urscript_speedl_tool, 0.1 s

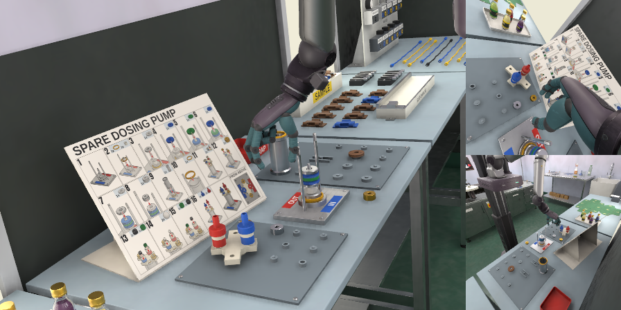R 35 407 1125, 0 100 0, -99 0 -13, 52, tips 15 13 125, 24 80 125, 6 81 126, -10 40 66, -21 39 59. Base. Camera 1369, -4 32 95, 99 13 0

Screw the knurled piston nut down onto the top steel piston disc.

speedl(in_tool([0.029, 0.030, 0.167, 0.00, 0.01, -0.14]), a=5)
rq_move(116)
set_thumb([0.000, 0.000, 0.000])
set_index([0.000, 0.000, 0.000])
set_middle([0.000, 0.000, 0.000])
set_ring([0.000, 0.000, 0.000])
set_little([0.000, 0.000, 0.000])
set_base([0.000, 0.000, 0.00])
